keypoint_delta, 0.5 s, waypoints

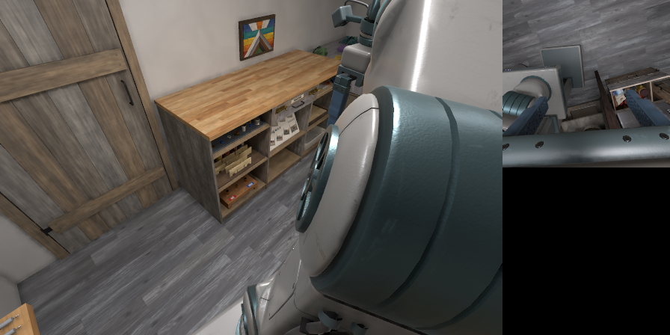R 196 220 385, 0 100 0, 83 0 56, 110. Base. Head -34 43. Camera 1577, 0 68 73, 100 0 0

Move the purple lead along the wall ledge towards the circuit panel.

R500500500 B583500501
